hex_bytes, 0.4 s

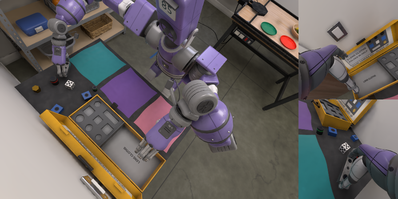R -312 824 535, 0 100 0, -3 0 -100, 85, tips 15 -3 124, 24 96 125, 6 97 125, -10 41 58. L 115 511 96, 0 100 0, 66 0 75, 96, tips 15 12 123, 21 -106 124, 4 -106 125, -13 -107 122. Base. Camera 1663, 19 89 41, 98 -21 0

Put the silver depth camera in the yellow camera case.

8218244F381881272244380080080080080080080080080080080A7EC800800800800800800000800800800800800800800800800800800800800800800
